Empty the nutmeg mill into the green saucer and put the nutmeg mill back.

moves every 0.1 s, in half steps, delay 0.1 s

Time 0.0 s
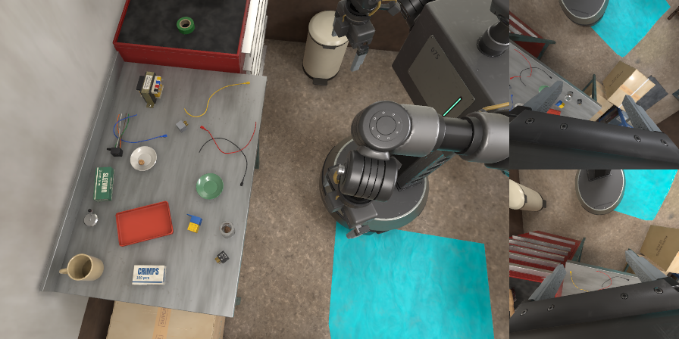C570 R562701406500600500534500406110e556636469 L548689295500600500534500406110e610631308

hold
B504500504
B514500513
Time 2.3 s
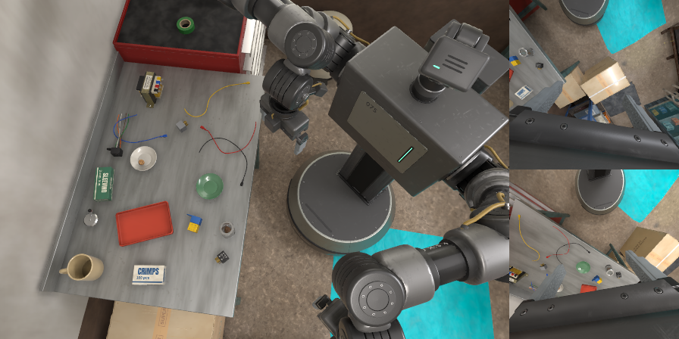C570 R519701345500600500564500423110e492636402 L543689236500600500564500423110e597631270

hold
R491520485498504504500e501498494
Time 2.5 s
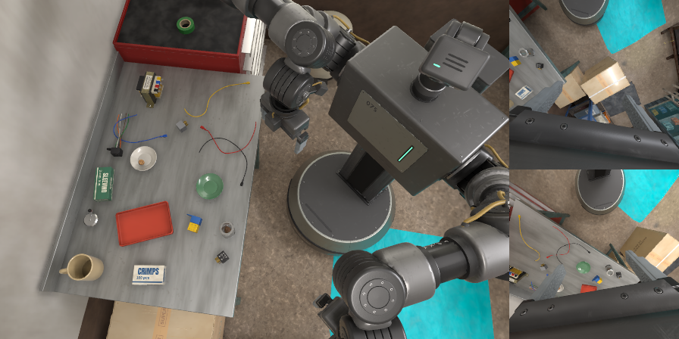C570 R519701345500600499564500423110e492636402 L543689236500600500564500423110e597631270

R482542471495508510500e506496487
R474562457492512517500e515492474
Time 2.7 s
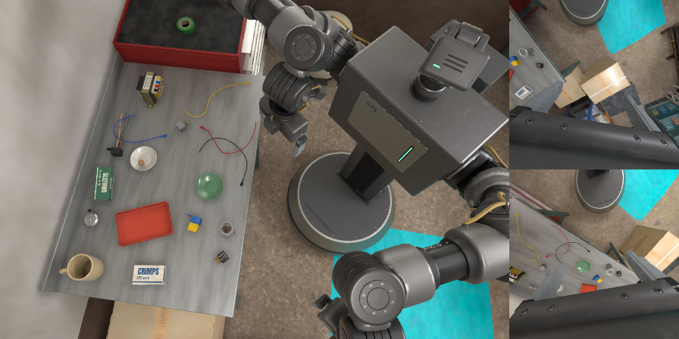C570 R517704343498600498563500422110e492636402 L543689236500600500564500423110e597631270

R469576449489514521500e522490460
R464584442489516523500e514502439
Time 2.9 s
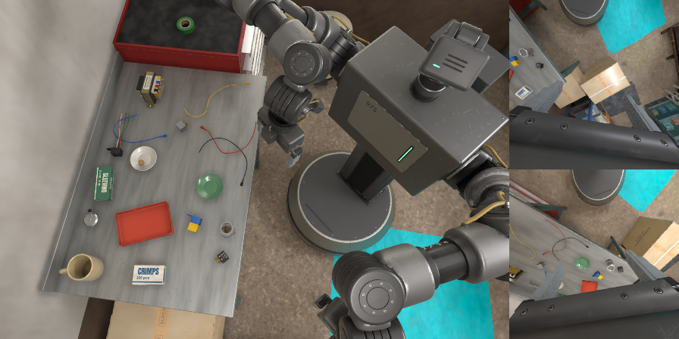C570 R514711338491600496559502419110e493635399 L543689236500600500564500423110e597631270

R464584442487518525500e502518423
R463584440486518523500e502528416
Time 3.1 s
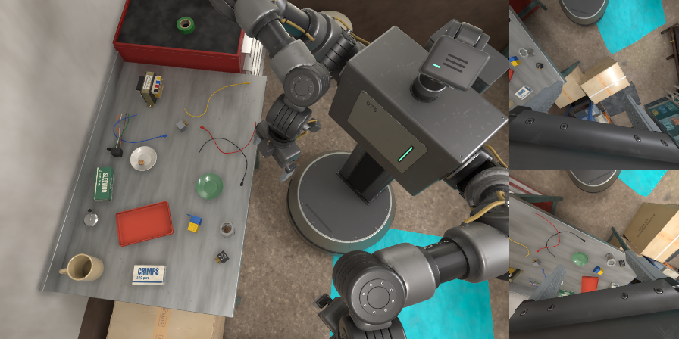C570 R510720332482598493554504416110e495635393 L543689236500600500564500423110e597631270

R464584442486516523500e517520414
R465584444487516525500e523526408
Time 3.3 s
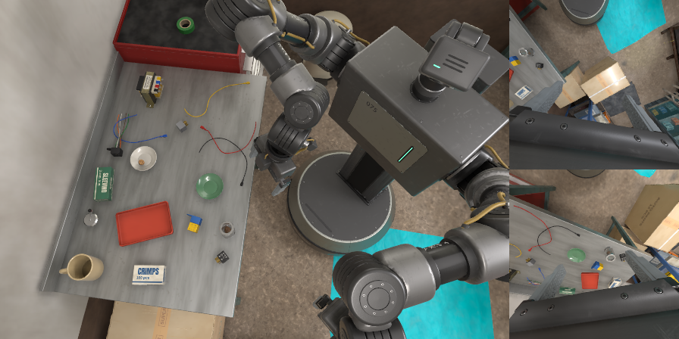C570 R507729326474596490548504412110e495638384 L543689236500600500564500423110e597631270

R465582444487516525500e521540400
R464582442489516523500e516554401
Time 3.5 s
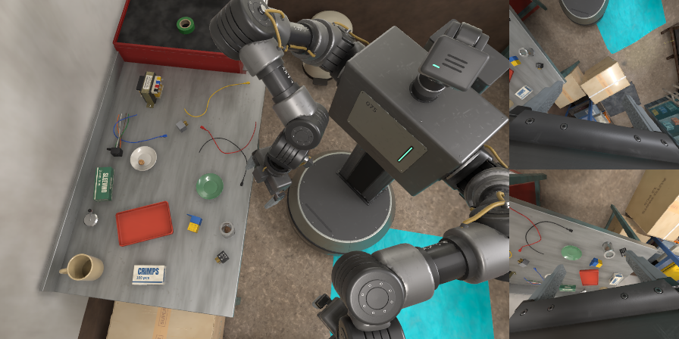C570 R502740319463592487541504409110e498643369 L543689236500600500564500423110e597631270

R463584440489516523500e521564400
R464584442487516525500
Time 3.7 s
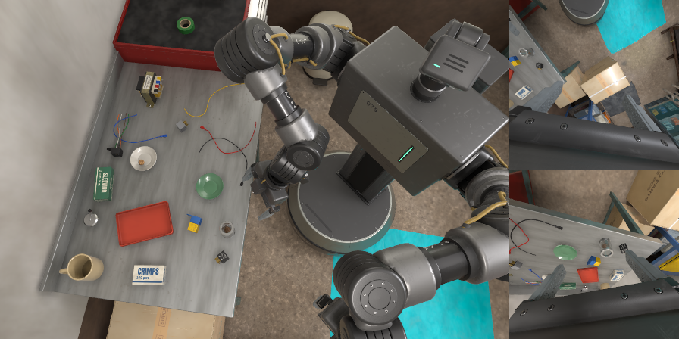C570 R499746314457589487536504407110e499646364 L543689236500600500564500423110e597631270

R466580446486516523500
R473566456488514519500
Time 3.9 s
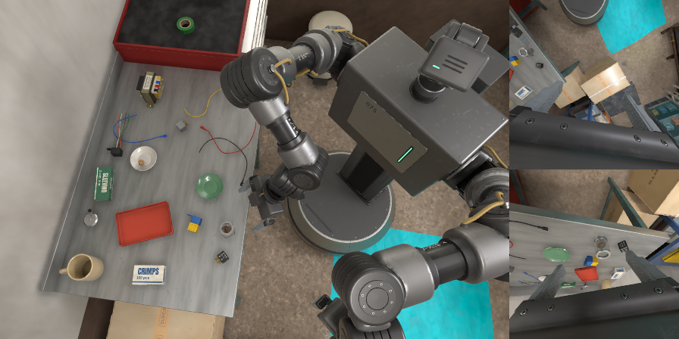C570 R495755308449585486530502405110e502654353 L543689236500600500564500423110e597632270

R479550466492510517500
R488526481
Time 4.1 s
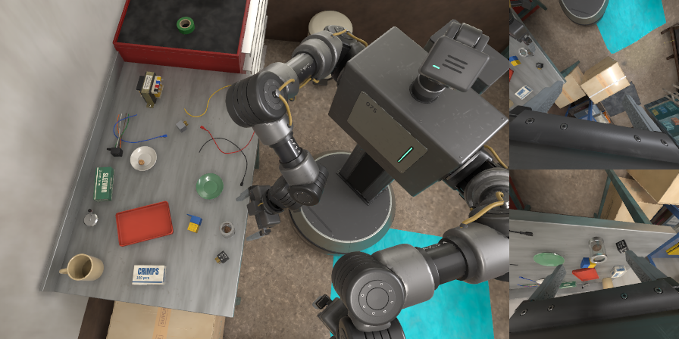C570 R492762304443581486525501403110e504661346 L543689236500600500564500423110e597632270

hold
R500500500
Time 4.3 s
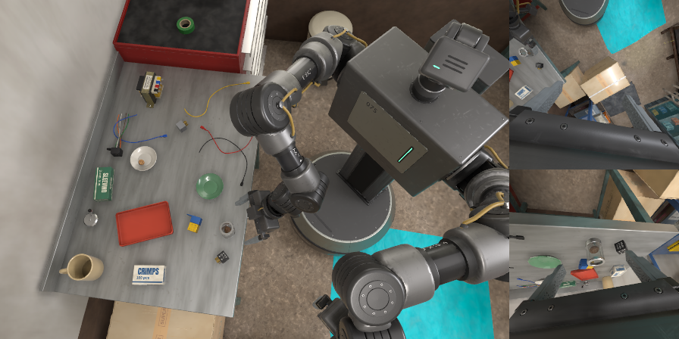C570 R491764302440579486524500403110e506665342 L543689236500600500564500423110e597632270

hold
R497502499
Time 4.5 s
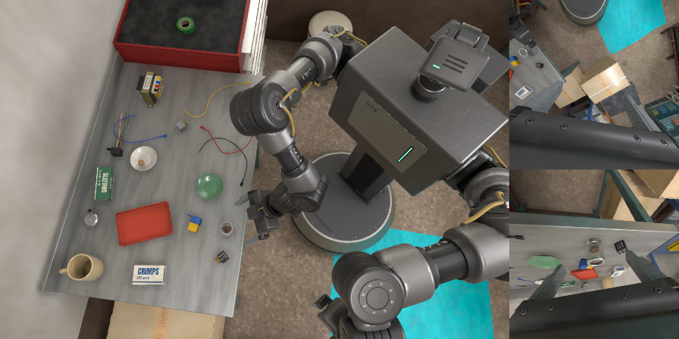C570 R491764302440579485524500403110e506665342 L543689236500600500564500423110e597632270

R485516498
R470532493
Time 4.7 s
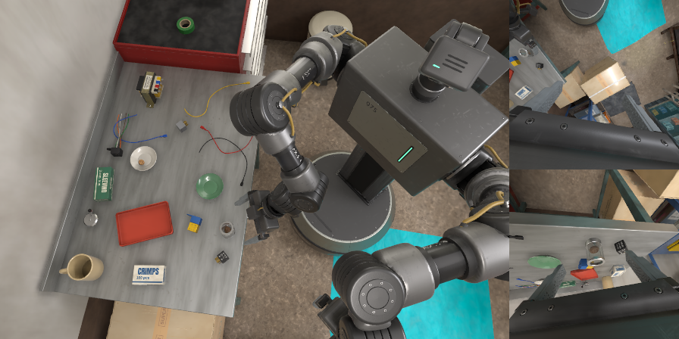C570 R491765302440579485524500403110e505665342 L543689236500600500564500423110e597632270

R459544490
R452548490500500500462
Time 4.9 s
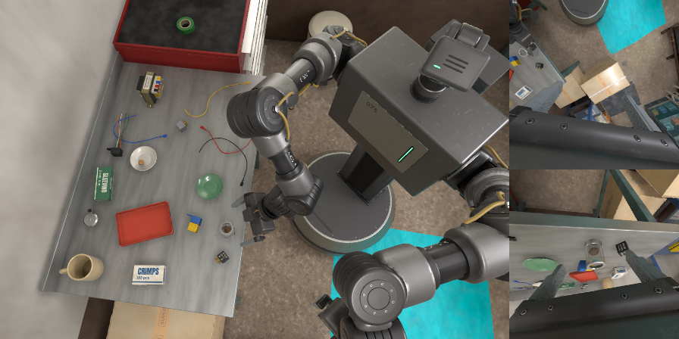C570 R487769301440579485524500403110e504668342 L543689236500600500564500423110e597632270

R456544490
R464536492
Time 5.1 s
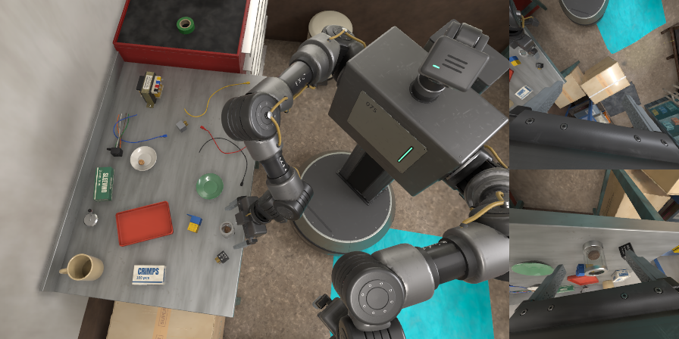C570 R481775299440579486524500403105e499675342 L543689236500600500564500423110e597632270

R472526493
R481518495
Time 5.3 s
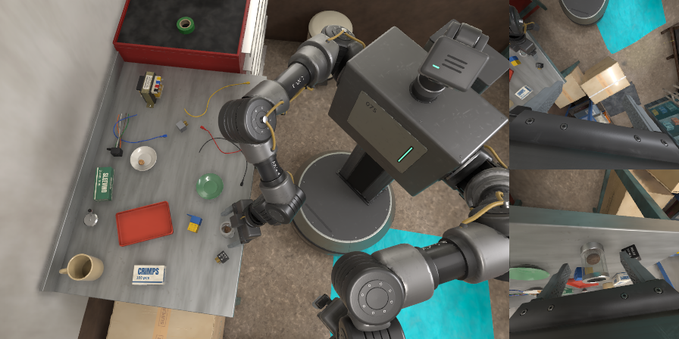C570 R478778299440579486524501403083e498676342 L543689236500600500564500423110e597632270

R490510499e487514506
hold
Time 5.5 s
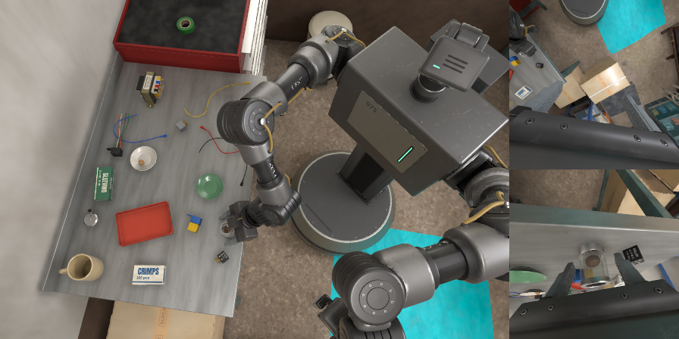C570 R476779298440579485524500403072e496679342 L543689236500600500564500423110e597632270

hold
R502498499498500501460
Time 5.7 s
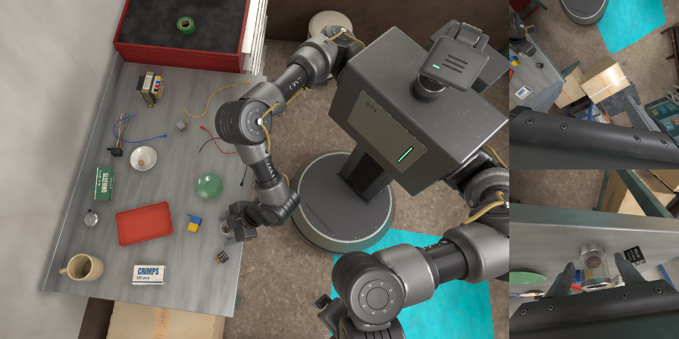C570 R476780299440579485524500403072e496680342 L543689236500600500564500423110e597632270

R502498499498500501460
R500500500500500500460
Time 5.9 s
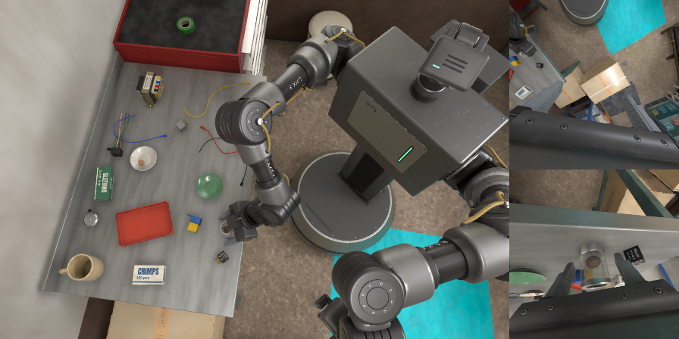C570 R476779298440579485524500403072e496680342 L543689236500600500564500423110e597632270

R500500500500500500460
R500500500500500500460
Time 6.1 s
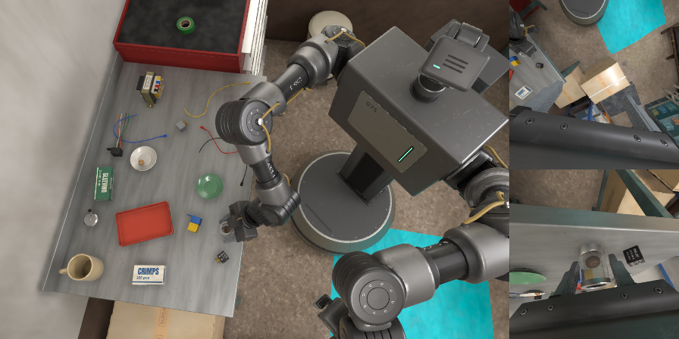C570 R476779298440579485524500403043e496680342 L543689236500600500564500423110e597632270

R501500502500500500490
R501496502500500500490
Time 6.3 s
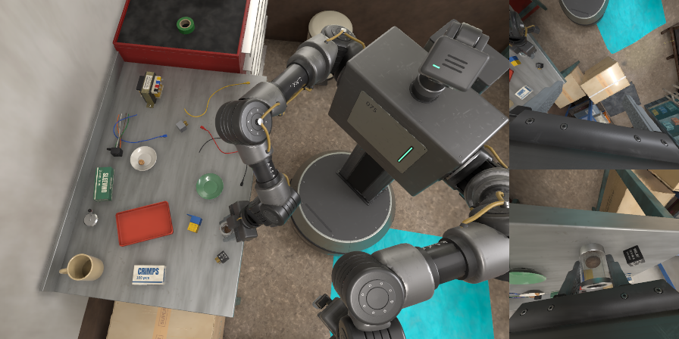C570 R476779298440579485524500403043e496680342 L543689236500600500564500423110e597632270

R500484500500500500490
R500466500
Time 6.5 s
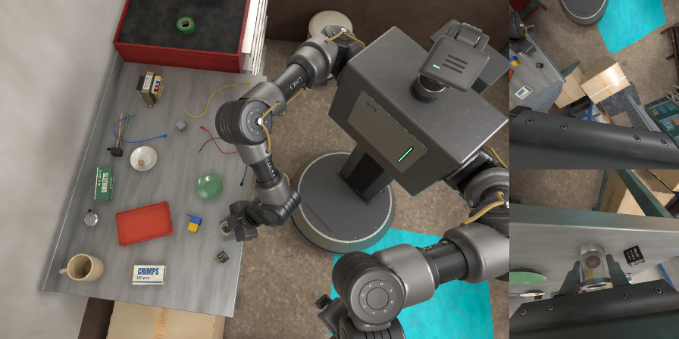C570 R476779299440579485524500403043e496679342 L543689236500600500564500423110e597632270

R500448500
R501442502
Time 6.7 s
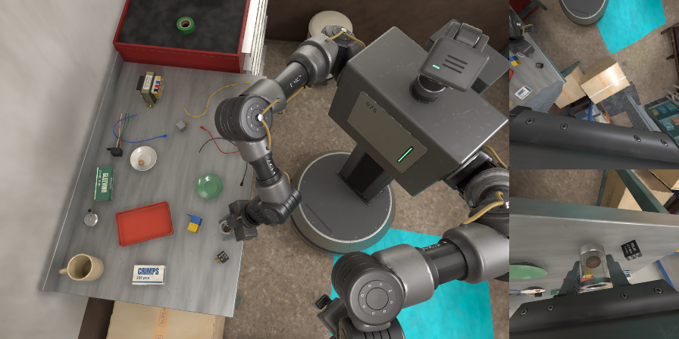C570 R476775298440579485524500403043e496677343 L543689236500600500564500423110e597632270

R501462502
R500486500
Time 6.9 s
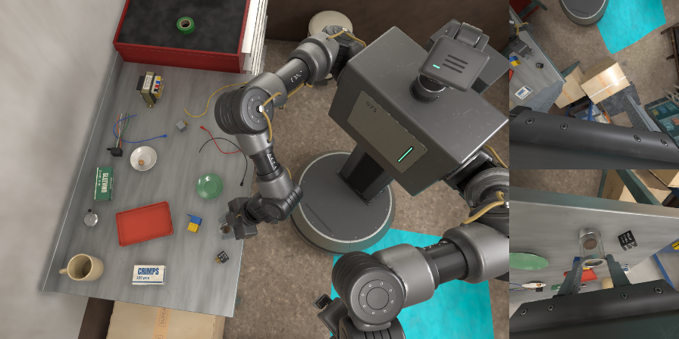C570 R477768299440579485524500403044e497671346 L543689236500600500564500423110e597632270

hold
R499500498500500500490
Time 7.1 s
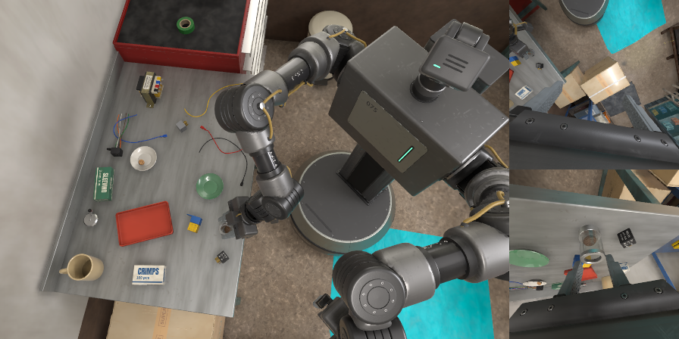C570 R477768299440579485524500403043e497671346 L543689236500600500564500423110e597632270

R500500500500500500525
hold
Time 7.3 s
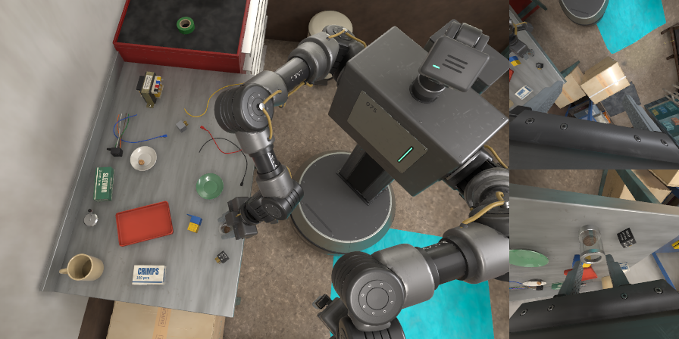C570 R476768298440579485524500403056e497671346 L543689236500600500564500423110e597632270

hold
hold
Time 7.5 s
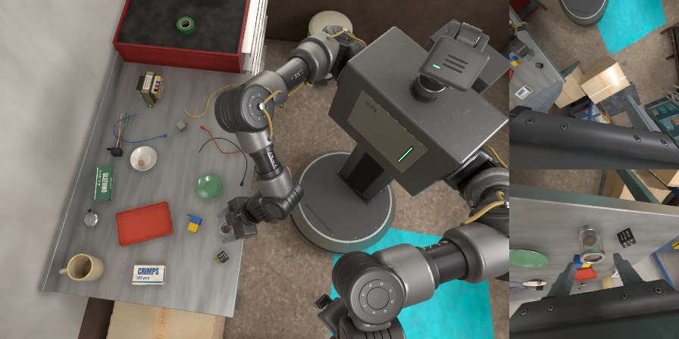C570 R476768299440579485524500403068e497671346 L543689236500600500564500423110e597632270

R500502500
R500510500
R500522500
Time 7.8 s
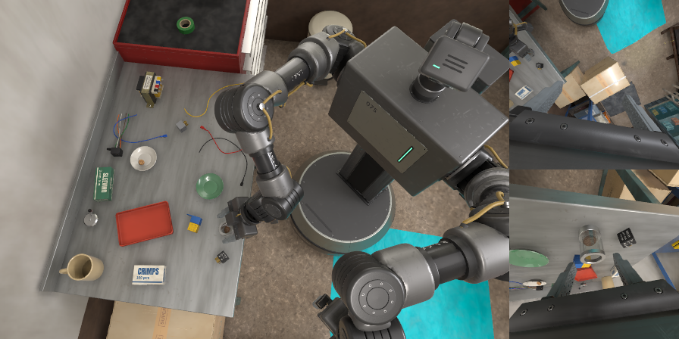C570 R476768298440579485524500403068e497671346 L543689236500600500564500423110e597632270

R500534500
R500542500
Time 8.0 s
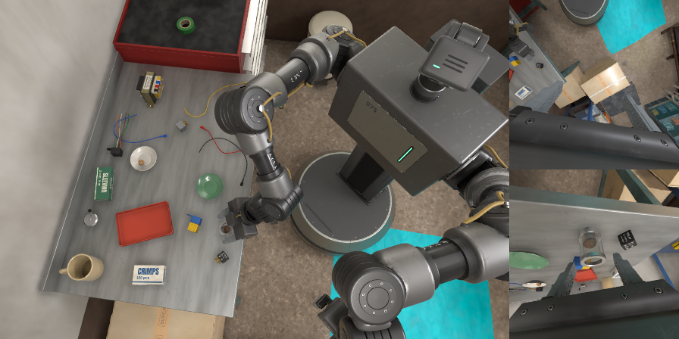C570 R476771298440579485524500403068e496674344 L543689236500600500564500423110e597632270

R500538500
R500528500
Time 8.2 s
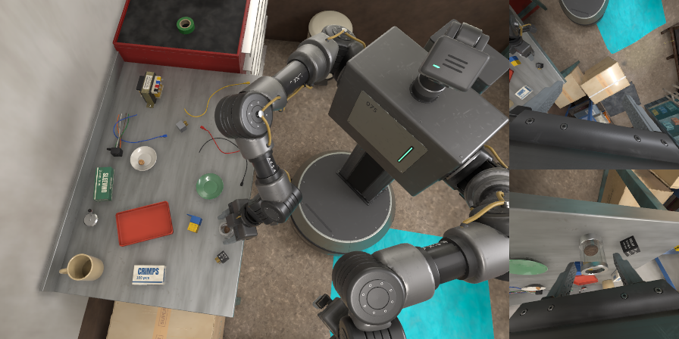C570 R476776298440579485524500403068e496678343 L543689236500600500564500423110e597632270

R500516500
hold
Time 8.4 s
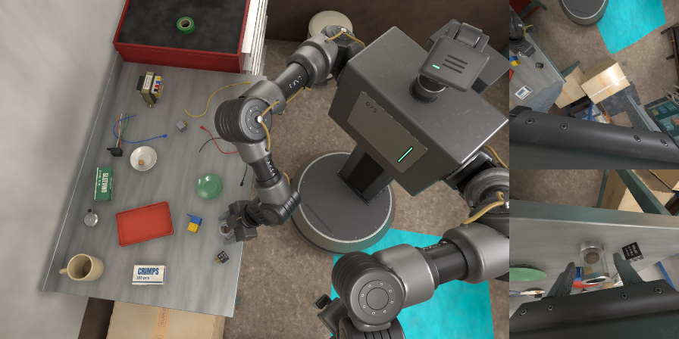C570 R476778298440579485524500403068e496679343 L543689236500600500564500423110e597632270

hold
R501498502500500500460
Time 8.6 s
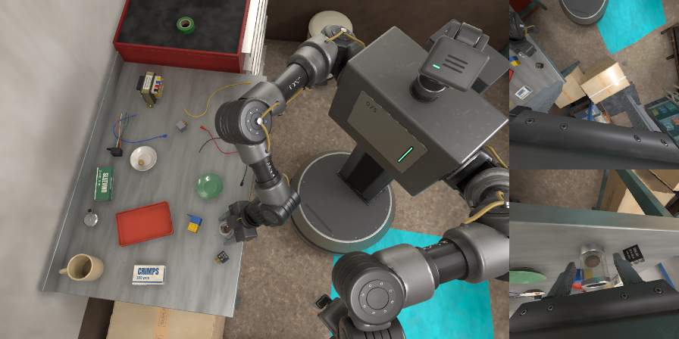C570 R476779298440579485524500403068e496680343 L543689236500600500564500423110e597632270

R501498502500500500460
R500500500500500500460
R500500500500500500460
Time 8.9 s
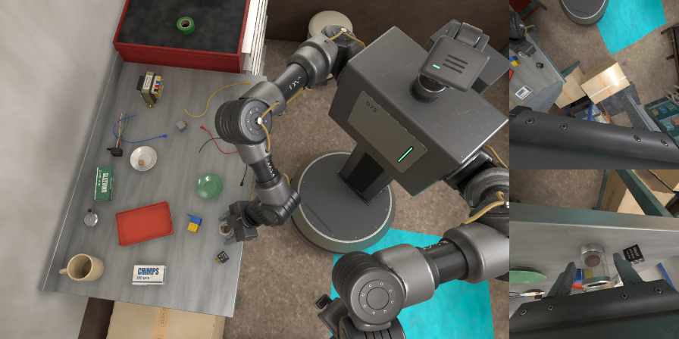C570 R476779299440579485524500403066e496679343 L543689236500600500564500423110e597632270

R500500500500500500460
R500500500500500500490
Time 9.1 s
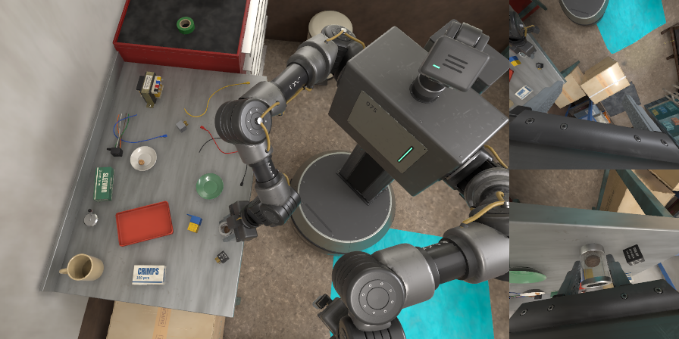C570 R476779298440579485524500403043e496679343 L543689236500600500564500423110e597632270

R500496500500500500490
R500482500500500500490
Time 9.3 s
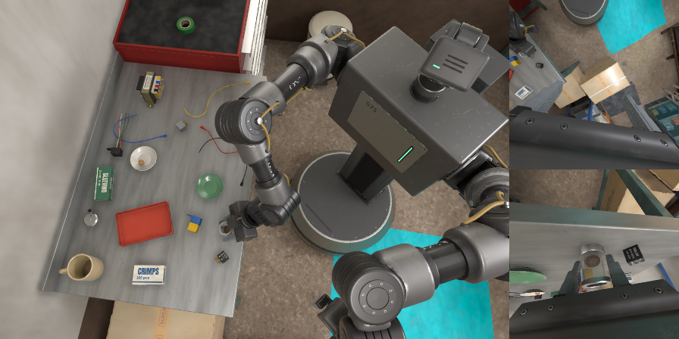C570 R476779298440579485524500403043e496679343 L543689236500600500564500423110e597632270

R500466500
R500450500
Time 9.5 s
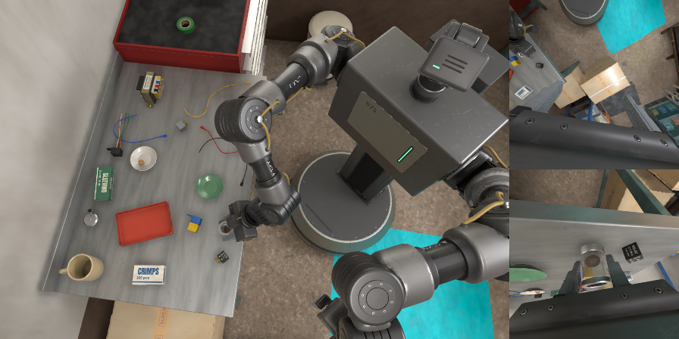C570 R476776298440579485524500403043e496677344 L543689236500600500564500423110e597632270

R501442502
R501460502
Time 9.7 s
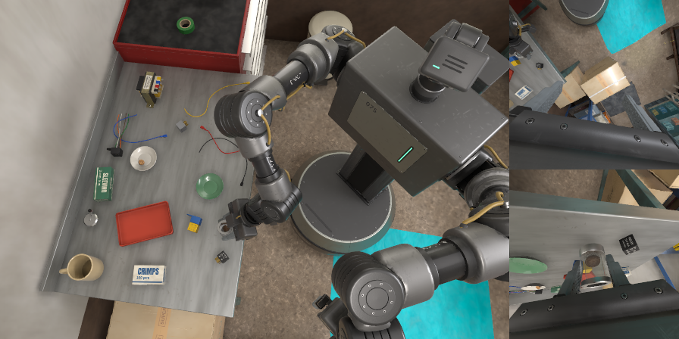C570 R476771298440579485524500403043e496675344 L543689236500600500564500423110e597632270

hold
R499498498
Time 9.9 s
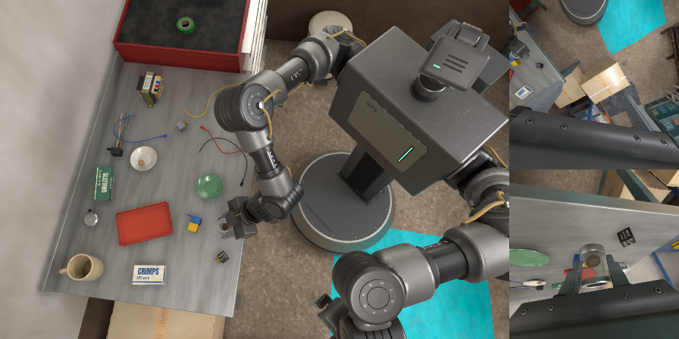C570 R476768299440579485524500403043e496671346 L543689236500600500564500423110e597632270

hold
hold
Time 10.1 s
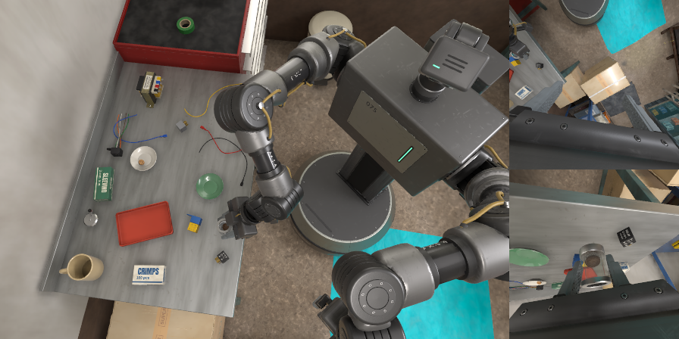C570 R476768298440579485524500403043e496671346 L543689236500600500564500423110e597632270

hold
R502494503499502491500
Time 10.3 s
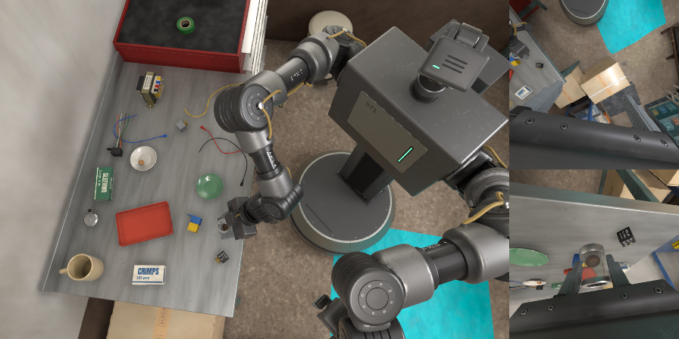C570 R476768298440579485524500403043e496671346 L543689236500600500564500423110e597632270

R503490505498506482500
R500488512495508473500
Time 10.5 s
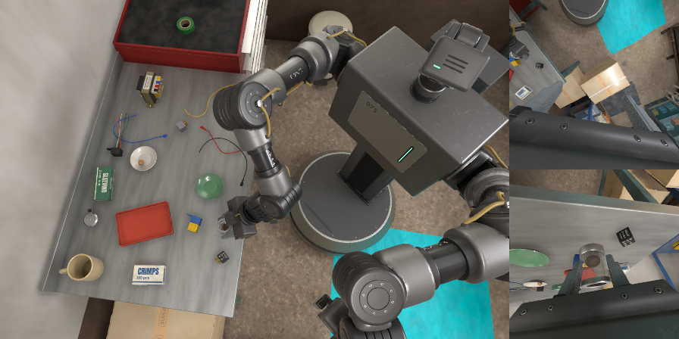C570 R477767299445582486522498402043e494670349 L543689236500600500564500423110e597632270

R501488521493510466500
R499490529494512464500
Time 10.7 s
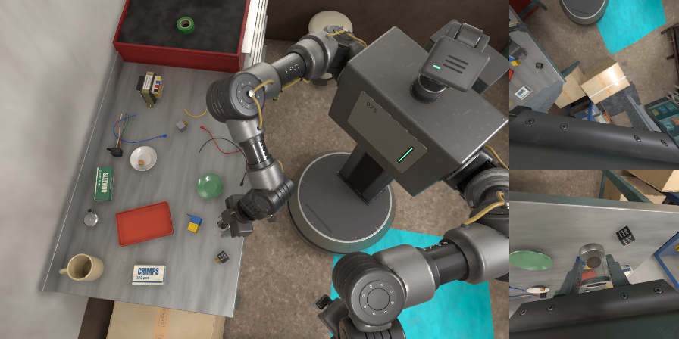C570 R477766300452586486519494402043e492669352 L543689236500600500564500423110e597632270

R498492534494512464500
R496494540494512464500
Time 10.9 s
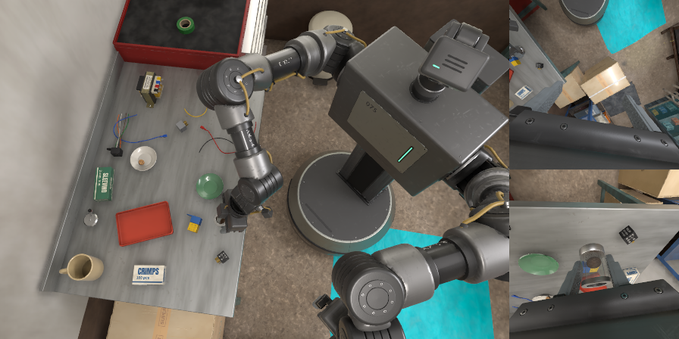C570 R476765303463592486514490401043e486668359 L543689236500600500564500423110e597632270

R497496544494512464500
R494500548496510463500
